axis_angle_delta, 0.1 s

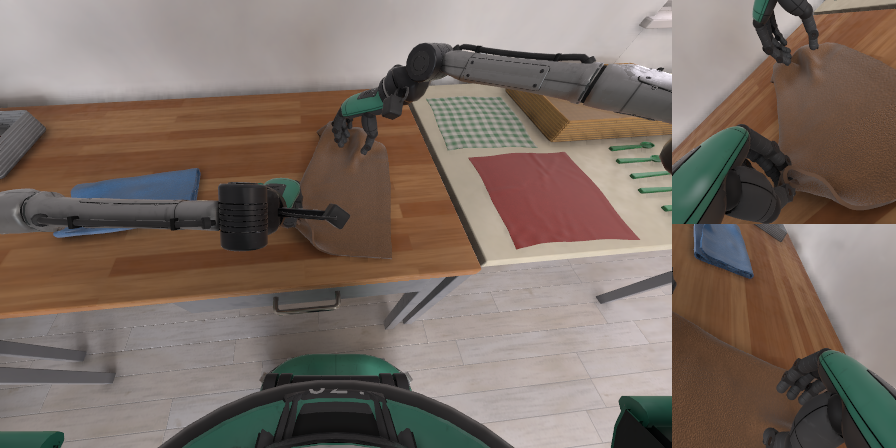R 595 -39 897, 3 4 -100, 47 88 5, 40, tips 15 19 124, 21 74 125, 4 74 125, -13 75 122, -28 77 109. L 412 85 862, 9 1 -100, -100 3 -9, 1, tips 15 -43 122, 23 -59 125, 4 -59 125, -13 -54 122, -27 -55 110. Base. Head 0 49. Camera 137 0 1267, 55 0 -84, 0 -100 0

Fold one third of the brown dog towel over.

right position: -2.7 -1.6 0.0; rotation: 0.04 0.08 -1.00 2.8; thumb: 0.0 0.0 0.0; index: 0.0 -0.1 0.0; middle: 0.0 0.1 0.0; ring: 0.0 0.0 0.0; little: 0.0 0.1 0.0
left position: 0.1 0.0 0.0; rotation: -0.01 0.11 -0.99 3.0; gripper: 0.0; thumb: 0.4 -2.5 -1.4; index: -0.2 1.8 -0.7; middle: 0.0 0.9 -0.4; ring: 0.0 0.0 0.0; little: 0.0 -0.1 0.0
base: 0.0 0.0 0.0
head: -0.1 -0.1
